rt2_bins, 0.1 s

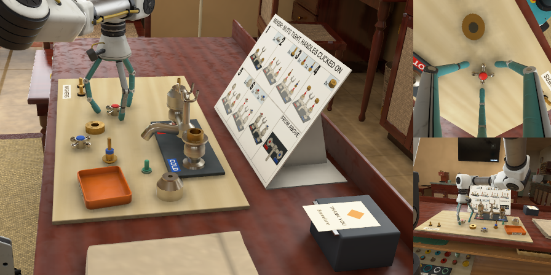R 531 -74 25, 0 0 -100, -20 98 0, 81, tips 0 -42 199, 36 21 200, -48 28 200. Base. Camera 298 -1375 626, 31 83 -45, 94 -33 6

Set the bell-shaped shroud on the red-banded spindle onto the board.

0 128 128 128 128 128 128 142 128 128 128 128 128 128 129 127 128 128 128 128
